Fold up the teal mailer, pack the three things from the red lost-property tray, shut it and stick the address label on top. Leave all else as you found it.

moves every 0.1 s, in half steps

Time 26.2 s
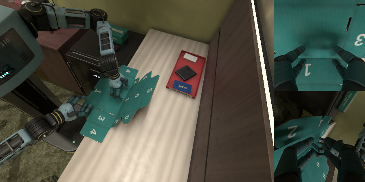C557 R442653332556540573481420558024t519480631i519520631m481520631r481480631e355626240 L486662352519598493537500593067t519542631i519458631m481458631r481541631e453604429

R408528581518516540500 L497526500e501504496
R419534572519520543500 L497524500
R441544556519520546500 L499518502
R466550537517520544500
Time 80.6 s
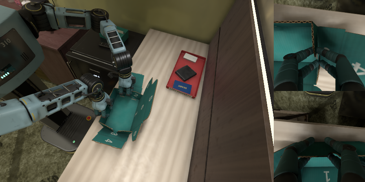C557 R469656321511599497528500596022t519482631i519520631m481519631r481481631e410575273 L496656349509599492528505596000t518498625i519485628m481493627r481507627e457600422

R484408491504500498500t500510496i500486495m500487495r500513495
R489428477508498499500t500501500i500499500m500499500r500502500
R491442447516498499500m500501501
R490444421525498496500i500505502
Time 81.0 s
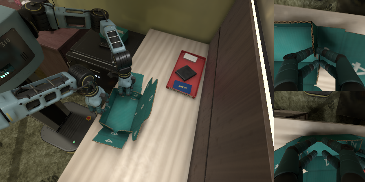C557 R467641318513599501527495596013t519485630i519514630m481515630r481486630e405568266 L496656349509599492528505596000t519498625i519485628m481493627r481507627e457600422

R486444396533498494500m500502501r500497501e425506388
R482448381542498493500e410520382
R479462372547498492500e399538386
R478478369553496491500e396556398
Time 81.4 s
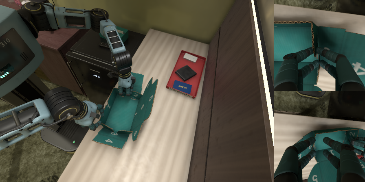C557 R465632299517596524525472593017t519483631i519517631m481517631r481484631e390571246 L496656349509599492528505596000t519498625i519485628m481493627r481507627e457599422

R481500371557496489500
R486520379561496487500
R495546393565496488500
R505568407568496487500
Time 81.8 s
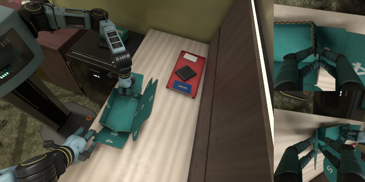C557 R462633281521582553521443580017t519483631i519517631m481517631r481483631e375584234 L496656349509599492528505596000t519498625i519485628m481493627r481507627e457600422

R518584427566496486500
R527590445564498486500
R528578468553498488500e559600552
R522562486539498491500e560584557
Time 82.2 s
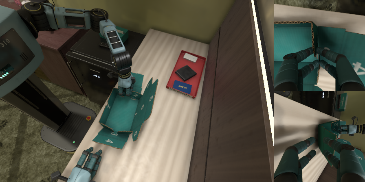C557 R466646268524553581514415551017t519483631i519517631m481517631r481483631e380602238 L496656348509599492528505596000t519498625i519485628m481493627r481507627e457600422

R511538498522500493500
R504518505
hold
hold
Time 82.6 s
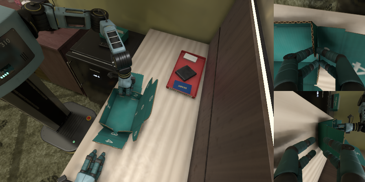C557 R468653267526540588511408539017t519483631i519517631m481517631r481483631e384609242 L496656348509599492528505596000t519498625i519485628m481493627r481507627e457600422

hold
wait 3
R496496502
hold
hold
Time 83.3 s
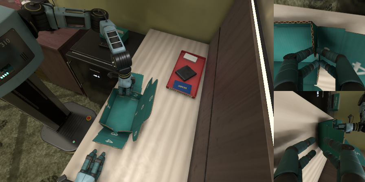C557 R468652267526541588511409539017t519483631i519517631m481517631r481483631e384609242 L496656348509599492528505596000t519498625i519485628m481493627r481507627e457600422

hold
R504506515500498500500
R514512529e525520523
R520516541500496500500e530524534
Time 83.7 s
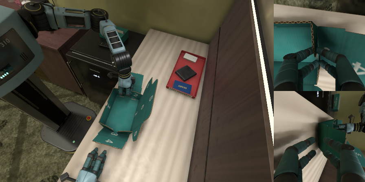C557 R469653269525541588511409539017t519483631i519517631m481517631r481483631e385610244 L496656348509599492528505596000t519498625i519485628m481493627r481507627e457600422

R520516544500496500500e534524534
R518516540
R514512532500498500500
R508508520
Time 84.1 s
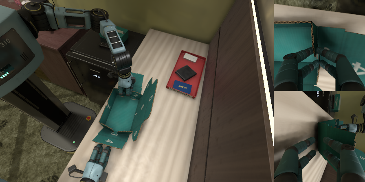C557 R473656276523540589510409539017t519483631i519517631m481517631r481483631e389613248 L496656349509599492528505596000t519498625i519485628m481493627r481507627e457600422

hold
hold
hold
R500496514t500494500i500506500m500506500r500494500
R505492528t500482500i500518500m500518500r500482500
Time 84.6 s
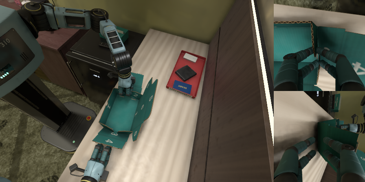C557 R474657277523541589510409539019t519482631i519518631m481518631r481482631e390613249 L496656348509599492528505596000t519498625i519485628m481493627r481507627e457600422

R507490539t500479500i500521500m500521500r500479500 L497504498
R507488542i500516500 L496506495
R509486543499500502500 L497508493
R510486541 L496510492
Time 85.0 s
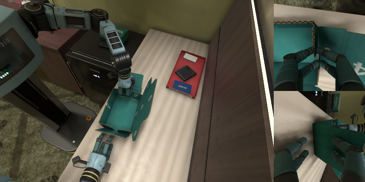C557 R475655284523541588510409540058t519462631i519536631m481536631r481463631e389614249 L495656348509599492528505596000t518498625i519485628m481493627r481507627e457600421

R510484541497500500500 L497512490
R510484541497500500500 L497514490
R508480540490500503500 L499516492
R509478539482500504500 L497518493
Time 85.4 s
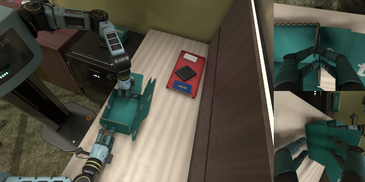C557 R477652291522543587511410542060t519462631i519537631m481537631r481462631e390613249 L495657346509599492528506596000t518498625i519485628m481493626r481507626e457600420

R511478540474500506500m500502500 L497520493t501499501
R511480543470500508500e515456496 L499522494t502499501
R512482545466500510500i500502500 L499524494
R512488545460500511500m500503500 L500524497t503494498
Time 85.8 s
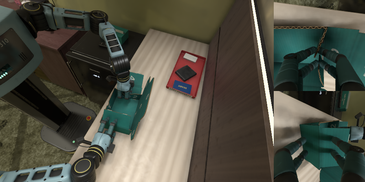C557 R478649297520558579515419556060t519461631i519537631m481537631r481462631e392606248 L494658344510599491528506596000t518501628i519487628m481492626r481506626e457601418

R511498540457498511500i500501500 L500522500t503491495
R510510531457498511500 Lt504488493
R508522520460500511500
R506528512464500509500
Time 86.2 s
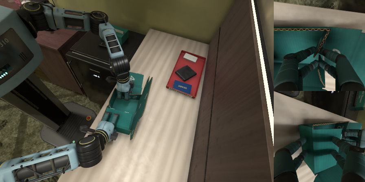C557 R479650302515576563519436574060t519461631i519537631m481538631r481462631e397599251 L494658343510599491528506596000t519500627i519486628m481492626r481506625e457601418

R504522508477500505500
hold
hold
hold
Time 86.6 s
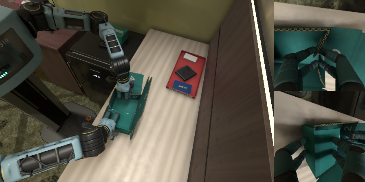C557 R480653303514582555521443580060t519461631i519537631m481539631r481462631e399598253 L494658343510599491528506596000t519500627i519486629m481492626r481506625e457601418

Ri500502500
R502504501497500500500t500505500i500501500r500505500
R502508504490502503500i500500501m500500501
R501510506481502506500t500505500i500499500m500499500r500505500
R501514506475500507500t500505500i500499500m500499500r500505500
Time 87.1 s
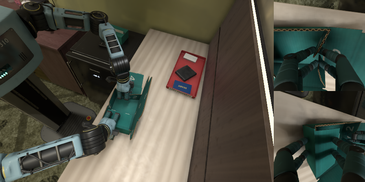C557 R480653303513585551522447582055t519466631i519537631m481539631r481466631e400597254 L494658343509599491528506596000t519500627i519486629m481492626r481506625e457601418

R502516504473500507500t500505500r500505500
R502518504470500508500t500505500i500501500m500501500r500505500e523474529
R502518504467500508500t500505500r500505500
R500520503466500510500t499500500r500501500
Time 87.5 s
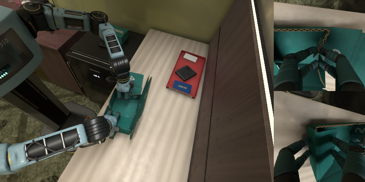C557 R480656303509593536523463590048t519472631i519536630m481538631r481471631e404593258 L494658343509599491528506596000t519500627i519485629m481492626r481506625e457601418

R500520503463500510500t500505499i500490500m500490499r500508498
R500522503456500513500i500490500
R502520501451500514500t500506499i500490499m500489499r500508498
R502516501459500510500r500506499
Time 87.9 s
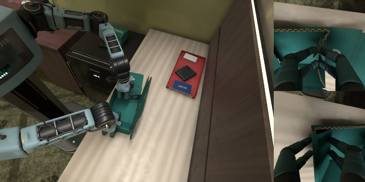C557 R479659302502599513525487596035t519476630i519527630m481530630r481477630e409590267 L494658343509599491528506596000t519500627i519485629m481492626r481506625e457601418

R501512498471500506500i500497500
R501510496m500498500
R500508493t500502499i500499501m500498500r500504499
R499508492
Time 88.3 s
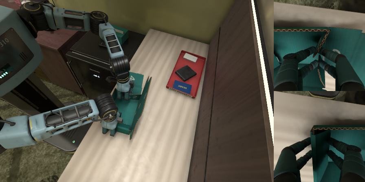C557 R479659302500600502525498597031t519478630i519525629m481527630r481479630e411589272 L494658343509599491528506596000t519500627i519485629m481492626r481506625e457601417

R499508492t500501500i500498501
R499508492497500500500t500499501i500499501m500499500r500501500
R498508489
R498508489t500499500
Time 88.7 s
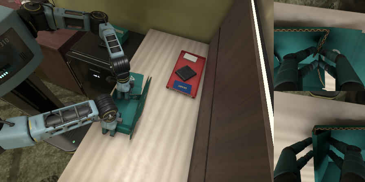C557 R479659301500600501525499597032t519478630i519527629m481528630r481480629e410589272 L494658343509599491528506596000t519499627i519485629m481492627r481506625e457601417

hold
hold
hold
R501502498500500500500 L501502498500500500500
hold
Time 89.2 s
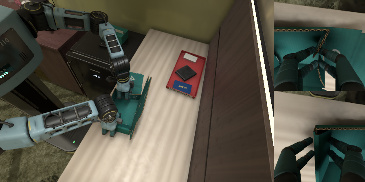C557 R479659301500600501525499597034t519478630i519528630m481529631r481480629e410589271 L494658343509599491528506596000t519499627i519485629m481492627r481506626e457601417

R501502498
hold
hold
hold
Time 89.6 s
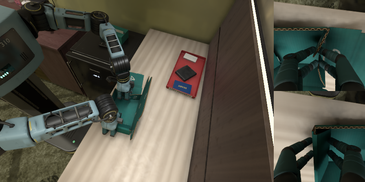C557 R479659301500600502525498597032t519478630i519527630m481528631r481480629e410588271 L494658343509599491528506596000t520500627i519485629m481492627r481506626e457601418

R497510490497500500500
R495514487
R495514487496500499500
hold
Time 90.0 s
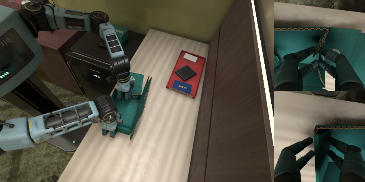C557 R479659300500600501525499597033t519478630i519527630m481528631r481480629e410589271 L494658343509599491528506596000t520500627i519485629m481492627r481506626e457601418

R497510493497500500500 L500504500
R497510493
hold
hold
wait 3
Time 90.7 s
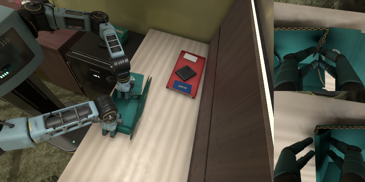C557 R479660300500600500525499597033t519478630i519528630m481529631r481480629e410589271 L494658343509599491528506596000t520500627i519485629m481492627r481506626e457601417

R496510492508500499500
R497510490518500496500
R495510489525500493500
R495510489526500491500
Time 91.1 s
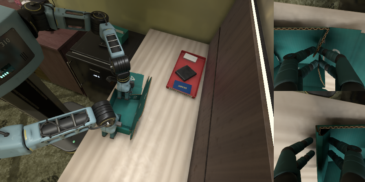C557 R479660300502600509525490596034t519478630i519528630m481529631r481480629e408590267 L494658343509599491528506596000t520500627i519485629m481492627r481506626e457601417

R497510490525500493500t500501500i500496500r500501500
R497508490521500495500i500494499m500495499r500502499
R497506493514500498500t500502499i500493499m500494499r500504499
Rt500503499i500491498m500492498r500505498
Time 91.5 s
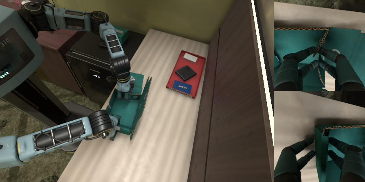C557 R479661300506597523524477594033t519479629i519528630m481529631r481483629e405592261 L494658343509599491528506596000t520500627i519485629m481492627r481506626e457601418

Rt500503499i500490498m500491498r500505498
Rt500508499i500485497m500486497r500509498
Rt500507499i500484497m500486497r500509498
Rt500506498i500484496m500485496r500510497
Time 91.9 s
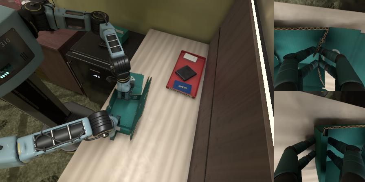C557 R479661300506597523525476594023t519485629i519525630m481525630r481486628e405593261 L494658343509599491528506596000t520499627i519485629m481492627r481506626e457601418

Rt500505498i500484496m500485496r500511496
Rt500505498i500483495m500484495r500512495
R496502495496500499500t500506498i500481495m500483495r500513495
R498502496488500503500i500481494m500482494r500514494
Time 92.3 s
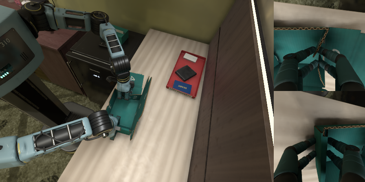C557 R479661300506597523525477594022t519486628i519524630m481524630r481486628e405593261 L494658343509599491528506596000t520499627i519485629m481492627r481506626e457601418

R498502496479500505500t500507498i500480494m500481494r500515494
R498502499473500507500t500508497i500479493m500481493r500516493
R498502499470500508500i500478493m500480493r500518492
R498504499473500507500t500510495i500478492m500480492r500519490
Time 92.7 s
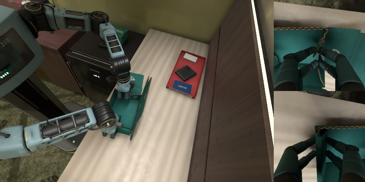C557 R479661300502600508525492596020t519485629i519522629m481522629r481486629e408591266 L494658343509599491528506596000t520499627i519485629m481492627r481506626e457601417

R497504498478500507500t500511495i500478492m500480492r500521489
Rt500512494i500478492m500480492r500523488
R496504495492500501500t500513494i500478492m500479493r500524487
Rt500514493i500477491m500479492r500525485
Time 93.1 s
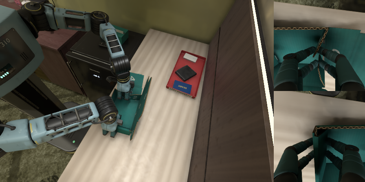C557 R479661300500600501526499597019t519485629i519520628m481521629r481485629e410590270 L494658343509599491528506596000t520499627i519485629m481492627r481506626e457601417

Rt500515493i500476491m500478492r500527485
Rm500477491r500528484
R496504492500500500500t500516492i500474490m500476490r500529483e500496500 Le500502500
R496504492512500497500t500517491i500473489m500475489r500529482
R494504491523498495500t500518491i500472488m500473489r500530481
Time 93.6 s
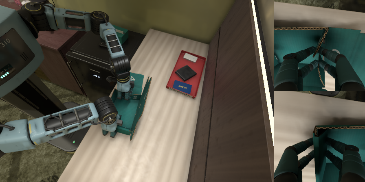C557 R479661300501600504526496597018t519486629i519520628m481521629r481486629e409589269 L494658343509599491528507596000t520499627i519485629m481492627r481506626e457601418

R495504489530498492500t500518491m500472488r500531480
R495504489533500492500t500518491i500470486m500471487r500531480
R496502492531500490500i500468485m500470486
R497502493526500491500t500516492i500467484m500468485
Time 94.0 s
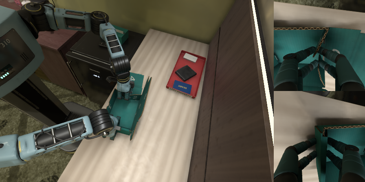C557 R479661299505598520525479595018t519488627i519522629m481522630r481488627e405592261 L494658343509599491528506596000t520499627i519485629m481492627r481506626e457601418

R496500495516500494500t500515493i500466483m500467484r500528483
R497500498
Rt500513494i500464482m500466483r500526484
hold
hold
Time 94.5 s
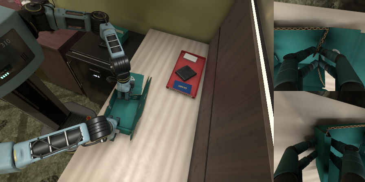C557 R479661299508595529525470592017t519489627i519523630m481523630r481489627e403594258 L494658343509599491528506596000t520499627i519485629m481492627r481506626e457601418

Rt500512496i500494502m500494502
Ri500492501m500491500
Rt500511496i500490499m500489499
Rt500508497i500485498r500521487
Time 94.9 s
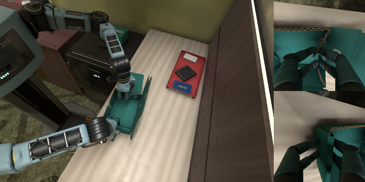C557 R479661298508595530525469592019t519493627i519528633m481528633r481493626e403594258 L494658343509599491528506596000t520500627i519485629m481492627r481506626e457601418

Rt500507497i500486499m500486499r500520487
Ri500487499m500487499
Ri500488499m500488499r500520487
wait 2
R500498507t500504498i500494499m500494499r500511494
R500494510t500499500i500499500m500499500r500499500
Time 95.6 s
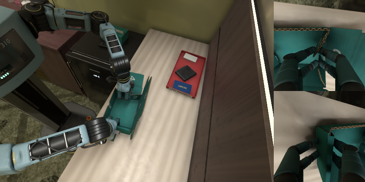C557 R479661299508595530525469592020t519492627i519528634m481528634r481493627e403594258 L494658343509599491528506596000t520500627i519485629m481492627r481506626e457601418

R501492513t500498500i500502500m500502500r500498500 L497504500500500503500
R501490513t500497500i500504500m500504500r500497500 L497504498501500506500
R501490513t500491501i500506499m500505499r500492501 L496506495503498507500
R501490513t500488502i500503498m500501498r500489502 L495506494503498507500
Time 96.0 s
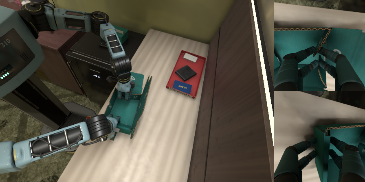C557 R479660300508595529525469592028t519487628i519531634m481531634r481486628e404593259 L494658343507599491528506596000t520500627i519485629m481492627r481506626e458601417

R500492510t500487502i500499497m500497497r500488502 L494506491503498510500
Rt500489502i500497498m500495497r500489502 L494506491503500510500
Rt500495501i500494499r500495501
Rt500501501i500495500m500499500
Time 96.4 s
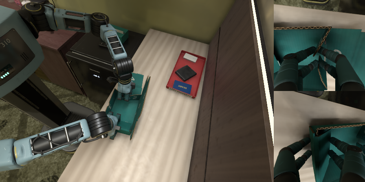C557 R480659302508595529524470592043t519471631i519531631m481529631r481472631e404593259 L494658342502600493528506596000t520500628i519485629m481492627r481506626e458601414

Rt500503500i500495500
Rt500505499i500493499m500492499r500509499
Rt500511496i500483495m500481495r500519495
Rt500516495i500477492m500475492r500525492
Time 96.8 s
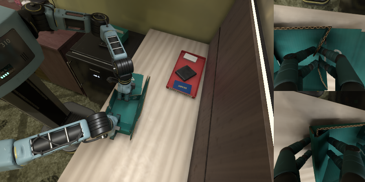C557 R480659301508595529524470592033t519475631i519524630m481524630r481475631e404593259 L494658342502600493528506596000t520500628i519486629m481492627r481506626e458601414

Rt500512497i500485495m500484495r500519494
Rt500507499i500495499m500494499r500512497
Rt500500501i500505503m500504502r500504500 Lt498494496
Rt500498501i500508503m500507502r500500501 Lt497491494
